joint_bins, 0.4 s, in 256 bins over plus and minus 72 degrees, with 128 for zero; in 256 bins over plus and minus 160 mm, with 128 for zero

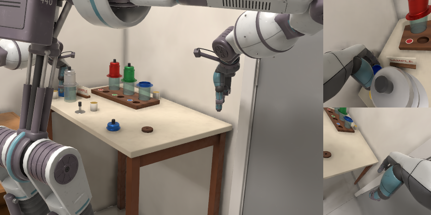R joints 108 79 -124 134 36 -45 61, 495 -294 175, 0 0 -100, 96 29 0, 50, tips 21 9 153, 21 106 155, 9 54 93. L joints 20 50 -7 91 28 -63 40, 653 600 43, -1 -1 -100, -87 -50 1, 50, tips 21 -22 153, 34 -92 155, 9 -92 154. Torso joints 542. Base. Camera -803 -813 581, 82 48 -30, 51 -86 4

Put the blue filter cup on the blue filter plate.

128 128 128 128 128 128 128 108 128 128 128 128 128 128 128 128 128 128 128 128 128 128 128 128 69 128 126 128 128 129 128 128 129 128 128 128 128 128
